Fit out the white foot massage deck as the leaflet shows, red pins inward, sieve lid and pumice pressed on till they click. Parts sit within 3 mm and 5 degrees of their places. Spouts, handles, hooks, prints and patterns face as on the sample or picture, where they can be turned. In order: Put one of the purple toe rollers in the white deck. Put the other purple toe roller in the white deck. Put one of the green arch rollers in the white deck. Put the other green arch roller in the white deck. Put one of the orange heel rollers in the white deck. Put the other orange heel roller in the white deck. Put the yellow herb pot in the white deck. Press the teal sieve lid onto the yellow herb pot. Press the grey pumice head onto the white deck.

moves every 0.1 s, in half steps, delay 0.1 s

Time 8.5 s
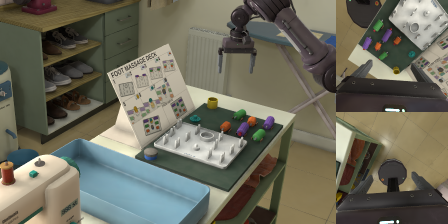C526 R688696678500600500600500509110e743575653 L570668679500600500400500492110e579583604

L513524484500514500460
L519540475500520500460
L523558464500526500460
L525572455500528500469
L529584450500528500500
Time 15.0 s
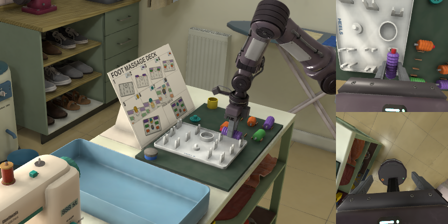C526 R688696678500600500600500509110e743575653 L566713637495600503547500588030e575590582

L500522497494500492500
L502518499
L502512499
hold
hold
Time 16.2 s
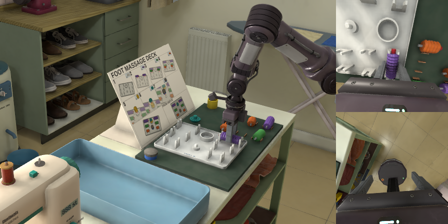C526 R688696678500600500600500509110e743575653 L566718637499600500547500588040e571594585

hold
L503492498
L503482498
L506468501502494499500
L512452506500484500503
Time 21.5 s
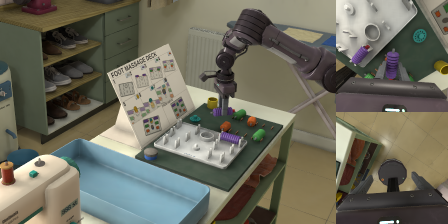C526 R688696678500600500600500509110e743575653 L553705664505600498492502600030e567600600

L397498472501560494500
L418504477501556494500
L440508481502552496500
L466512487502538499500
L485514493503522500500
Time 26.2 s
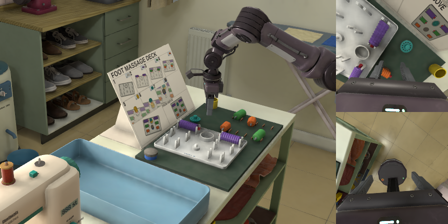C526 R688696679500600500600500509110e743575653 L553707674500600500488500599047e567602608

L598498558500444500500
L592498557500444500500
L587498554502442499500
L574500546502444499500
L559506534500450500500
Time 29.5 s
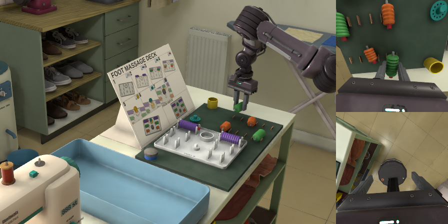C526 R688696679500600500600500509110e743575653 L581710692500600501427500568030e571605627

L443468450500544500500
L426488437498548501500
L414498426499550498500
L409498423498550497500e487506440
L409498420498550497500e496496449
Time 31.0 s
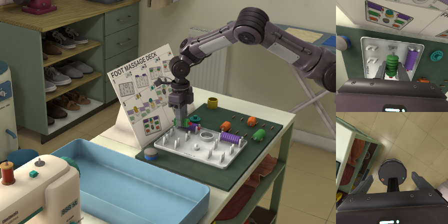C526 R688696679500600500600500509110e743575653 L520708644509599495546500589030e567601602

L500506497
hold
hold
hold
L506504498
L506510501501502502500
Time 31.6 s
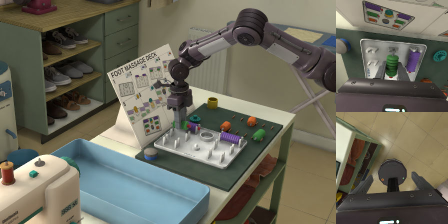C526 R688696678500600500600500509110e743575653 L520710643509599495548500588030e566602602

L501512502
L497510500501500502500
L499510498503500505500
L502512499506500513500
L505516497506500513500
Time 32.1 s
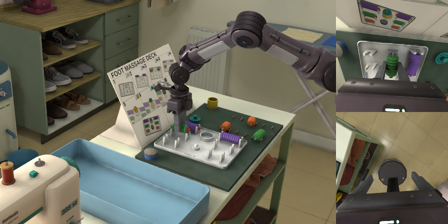C526 R688696679500600500600500509110e743575653 L519714644504600497549500587030e565603600

L505520497507500510500
L503520498
L503512498
L503504498
hold
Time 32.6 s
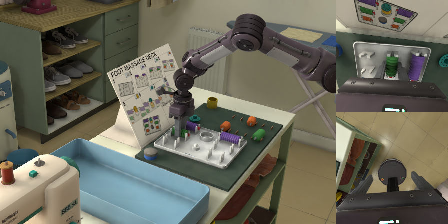C526 R688696678500600500600500509110e743575653 L520718644500600500549500587030e565605597

hold
L503500498500500500514
hold
hold
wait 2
L502498496
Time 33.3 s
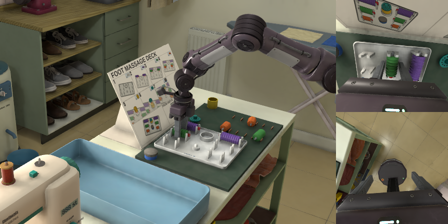C526 R688696678500600500600500509110e743575653 L520719644500600500549500587044e565605598

L502494496
L503486498
L506476498500502500500
L512458499500508500500
L520446501500518500503
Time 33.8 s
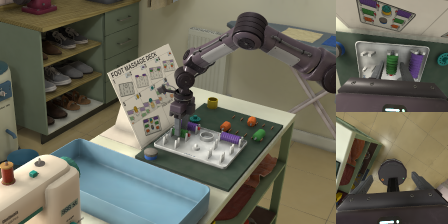C526 R688696678500600500600500509110e743575653 L520715644500600500550500587044e565603597

L540454501500534500500
L560470502499548498500
L581484504499554498500
L598494507500556500500
L608498507500558500500
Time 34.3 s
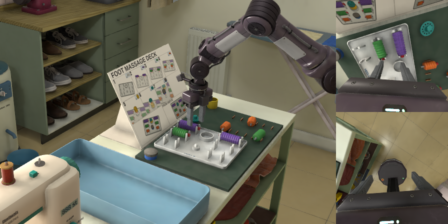C526 R688696678500600500600500509110e743575653 L536707645500600500580500560047e572592595

L613498508502558499500
L616498508502556499500
L616498508500556500500e505494494
L615498510500558500500e498502497
L612500509499558498500e488512501
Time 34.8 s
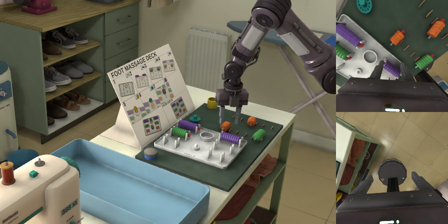C526 R688696678500600500600500509110e743575653 L570707648499600500600501502047e577585592

L605500507499556498500e483520504
L595500506502556499500e488514514
L577504505502554499500
L558510503499548498500
L536514502499534498500
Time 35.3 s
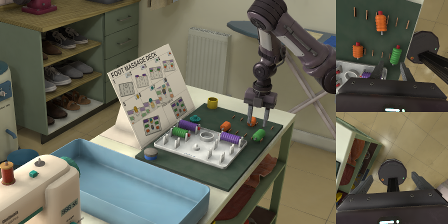C526 R688696678500600500600500509110e743575653 L593708649500600500589500455047e575587595

L519516499500518500500
L508512497502508499500
L503506498
hold
hold
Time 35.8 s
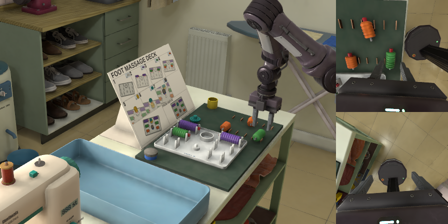C526 R688696678500600500600500509110e742575653 L596711649500600500583500444047e573589600

hold
hold
hold
L499500498
hold
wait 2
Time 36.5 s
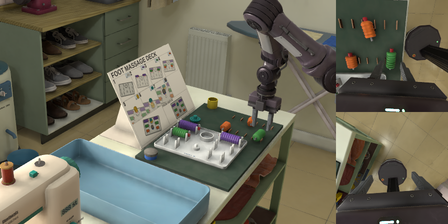C526 R688696678500600500600500509110e743575653 L596711650500600500583500444047e573590600

L500514500498498501500
L497532500498496501500
L497540500
L497538500503498500475
L500524500
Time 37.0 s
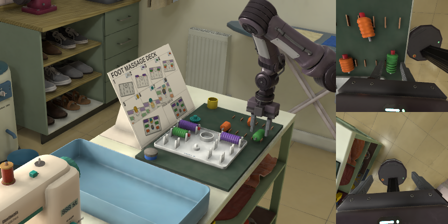C526 R688696679500600500600500509110e742575653 L595720650500600500584500446047e570595605

L502510499
L503502498500500500500
hold
hold
hold
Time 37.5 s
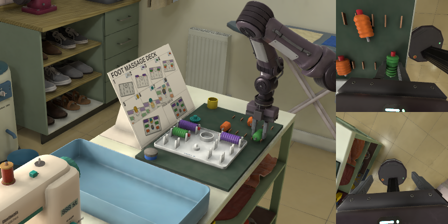C526 R688696678500600500600500509110e743575653 L595721650500600500584500446030e569597606

L502500499500500500492
hold
hold
L502488499
L500476497
L498456494500492500500
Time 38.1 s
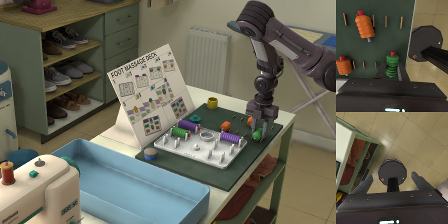C526 R688696679500600500600500509110e742575653 L594719650500600500584500446030e570595604

L495438489500482500500
L481436479498462501500
L465448468498442501500e529466440
L447470457501428502500e521484433
L433488447502420503500e511504426
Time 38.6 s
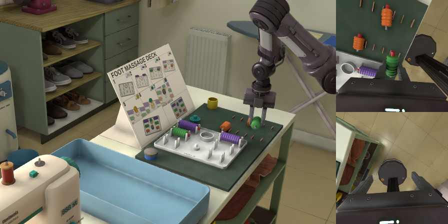C526 R688696678500600500600500509110e743575653 L588705645500600500598500479030e576587591

L423496439503418505500e511510426
L419498435503420505500e516512430
L423500437505420507500e520508439
L431500441507420507500e516520440
L445504453506424505500e505524452
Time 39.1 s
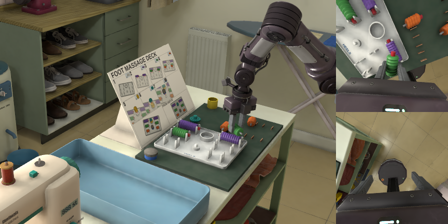C526 R688696678500600500600500509110e743575653 L564705628494600504579502561030e582589567

L459510466507432503500
L475516478505452504500
L487516489502472503500
L497512495501488502500
L500506497
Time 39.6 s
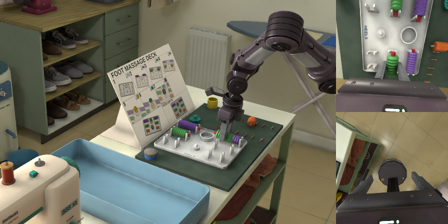C526 R688696679500600500600500509110e743575653 L557709623491599505549500587030e581593563

L503502498500500500500
hold
hold
L503502498
L504508499
L506510498
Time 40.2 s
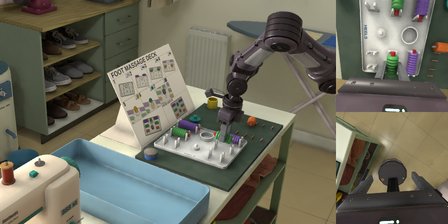C526 R688696678500600500600500509110e743575653 L558710622491599505549500587030e581593564

L507510495
L507512495498500494500
L503514498495500489500
L502520499494500487500
L502522499495500489500
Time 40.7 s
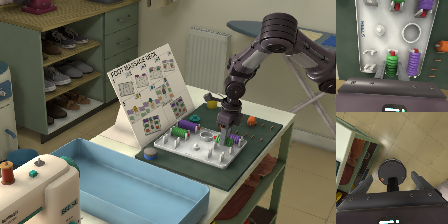C526 R688696678500600500600500509110e743575653 L558714622495600503549500587030e578595566

L502518499
L502510499
L502504499
hold
hold
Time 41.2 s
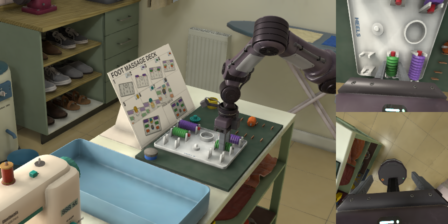C526 R688696678500600500600500509110e743575653 L558718622500600500548500587030e574598569

hold
L502498499500500500514
hold
hold
hold
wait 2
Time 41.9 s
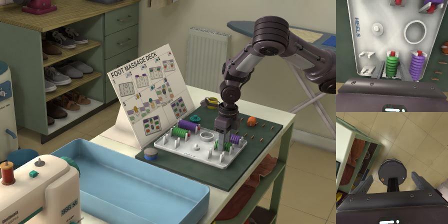C526 R688696678500600500600500509110e743575653 L558718623500600500548500587044e574598569

L502494496
L502484496
L504468502500504500500
L510452510500512500500
L517450524500526500503
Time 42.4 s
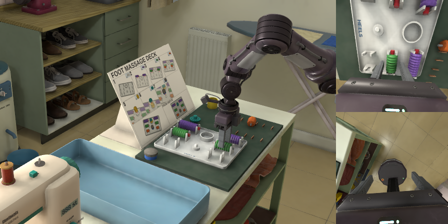C526 R688696678500600500600500509110e743575653 L558713623500600500551500586044e576596568

L529462541500540500500
L539480558500550500500
L549492576500554500500
L555498588500554500500
L560500595500556500500
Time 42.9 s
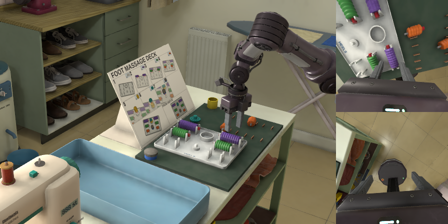C526 R688696678500600500600500509110e742575653 L569706639500600500582500557047e573596574

L554500584500548500500
L540498557500532500500e462564547
L528496539502522499500e475556537
L524496534502520499500
L523498535501520502500e479560537
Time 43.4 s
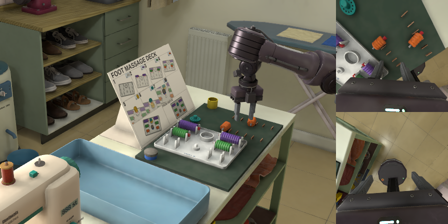C526 R688696678500600500600500509110e743575653 L580707657500600500597500524047e562611589

L523500535500520500500e486548542
L520500532500520500500e498508546
L522498531500522500500e508464546
L525496531502524499500e519440551
L526496533503524500500
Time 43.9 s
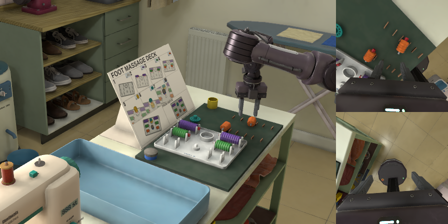C526 R688696679500600500600500509110e743575653 L586707667500600499600500504047e561616601

L525500536501528502500
L525506539500536500500
L525512536502538499500
L519514523502530499500
L509514509500516500500
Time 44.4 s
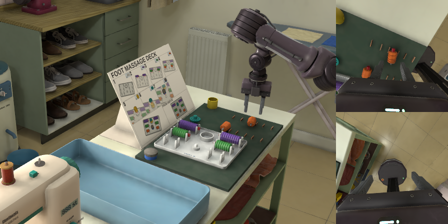C526 R688696679500600500600500509110e742575653 L593709678500600500596500471047e568604617

L503510500500506500500
hold
L500500497
hold
hold
L500514497500498500500
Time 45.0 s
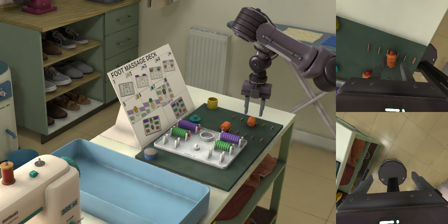C526 R688696678500600500600500509110e743575653 L593711678500600500595500469047e568604618

L500530497500496500500
L499538498
L499536498500498500475
L500526497
L503512498
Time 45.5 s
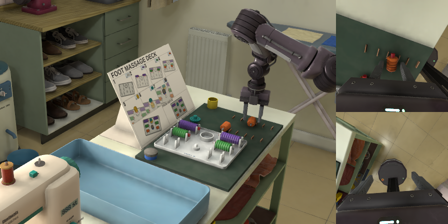C526 R688696679500600500600500509110e743575653 L592720678500600499596500471047e568607622

L503502498
hold
hold
hold
L502498499501500502492
hold
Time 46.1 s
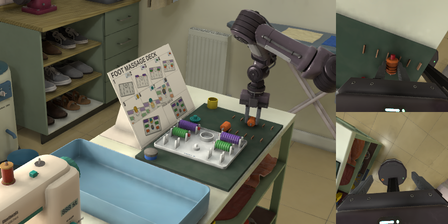C526 R688696678500600500600500509110e743575653 L592721678500600499596500471030e568607623

hold
L502488496
L502474496
L500454493500496500500
L495438486500490500500
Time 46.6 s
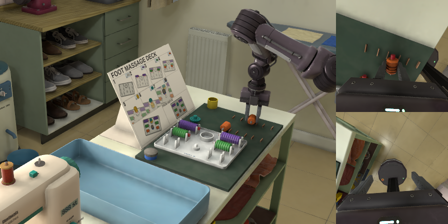C526 R688696679500600500600500509110e743575653 L592716678500600500596500472030e568606619

L485438469500476500500
L475450454500466500500
L471470449500466500500e476538431
L473488448498472501500
L475498451498476501500e487534448
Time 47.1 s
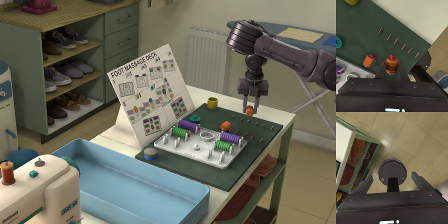C526 R688696678500600500600500509110e743575653 L586705668500600501600500496030e563610604

L475498451498476501500e500496448
L471498445500474503500e515460448
L467498435501472502500e527442444
L466498431501470502500
L457498418502466503500
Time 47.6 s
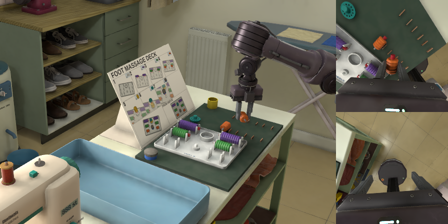C526 R688696678500600500600500509110e743575653 L576705651499600501597501524030e566603584

L444498400503458505500
L437498390503454505500
L437498387503452505500
L441498392506452505500
L445500402506452505500
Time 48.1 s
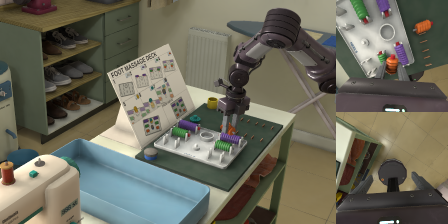C526 R688696678500600500600500509110e743575653 L559705623494600504577502564030e583590563

L454504417505452504500
L465508437505456504500
L477512457504466502500
L488516476503478500500
L496514488501490502500
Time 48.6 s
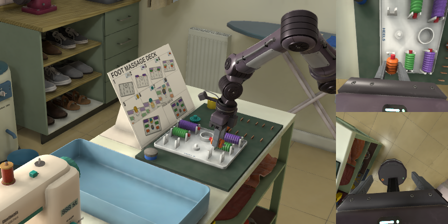C526 R688696678500600500600500509110e742575653 L550707608490599506551500586030e589590556

L502508496
L503502500
hold
hold
L502500496
L503506498500498500500
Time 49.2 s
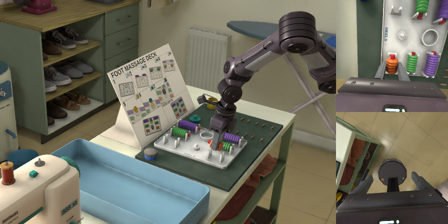C526 R688696678500600500600500509110e743575653 L549709608489599506549500587030e588591556

L504512499
L506512498
L507508495499500498500
L507510495497500492500
L503514498494500487500
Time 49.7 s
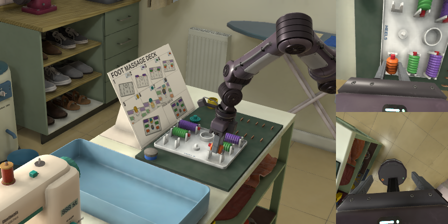C526 R688696678500600500600500509110e742575653 L550713607491599505548500588030e586592558

L502520499492500486500
L502522499494500487500
L502518499
L503510498
L502504496
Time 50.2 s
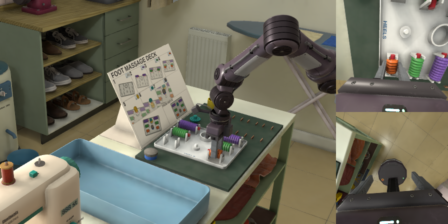C526 R688696679500600500600500509110e743575653 L550718608501600500548500588030e580595562

hold
hold
hold
L502500499500500500514
hold
hold
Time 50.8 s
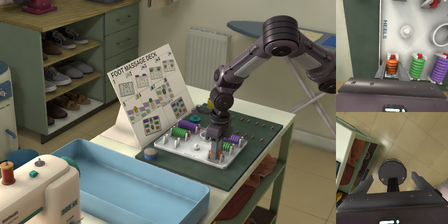C526 R688696678500600500600500509110e742575653 L550718607501600500548500588030e579596562

hold
hold
hold
L502492499
L503482498e505500494
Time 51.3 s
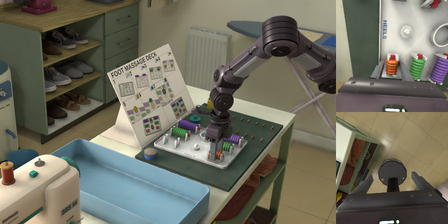C526 R688696678500600500600500509110e742575653 L550719607500600500548500588044e579596563

L504468502500494500500
L504450512500484500503
L508448529500468500500
L517462552500450500500
L523480577500436500500
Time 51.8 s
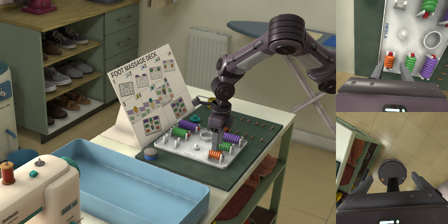C526 R688696678500600500600500509110e743575653 L551709611500600500536500593044e583594560

L526492599498430501500
L529498614498428501500
L532500625500426500500
L532498622500426500500
L531498613501426502500e451562591
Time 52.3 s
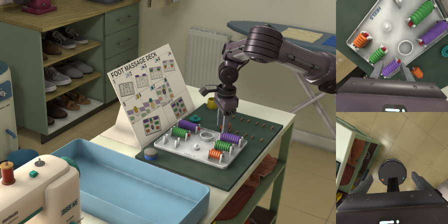C526 R688696679500600500600500509110e742575653 L558707639500600500471500596047e568606573

L527502594501428502500e468546586
L524508571500432500500e476548571
L516512550500446500500e483548549
L508516526501466502500e491532529
L504512509503482500500e496516512
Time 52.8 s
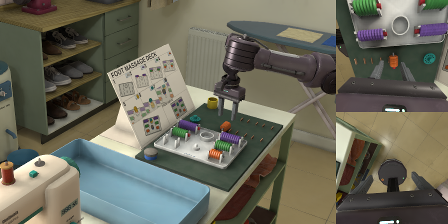C526 R688696679500600500600500509110e743575653 L565709664500600499418501557047e559622594

L503506500e500500507
L503502498e501496504
L503500498e500502503
Le500506503
hold
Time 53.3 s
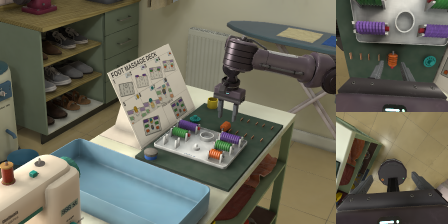C526 R688696678500600500600500509110e743575653 L565711665500600500415500553047e560621594

hold
hold
hold
L503496493
hold
L502498496
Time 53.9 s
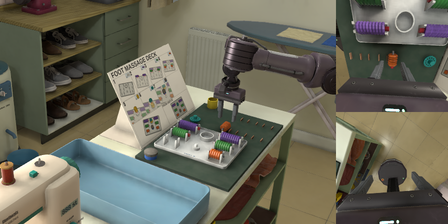C526 R688696678500600500600500509110e743575653 L565711665500600500415500553047e560621594

hold
hold
L502514499500498500500e498508511
L500530500500496500500e499502516
L499538498500496500500e499504520
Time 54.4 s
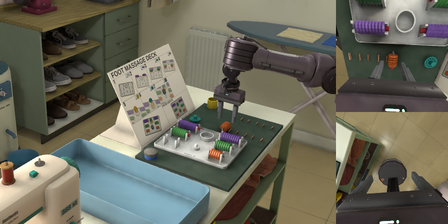C526 R688695678500600500600500509110e743575653 L565714665500600500415500552047e560621595

L502538499500498500475e499502516
L502526499e500498514
L500510497501500502500e501494509
L503502498e500498503
Le500500503
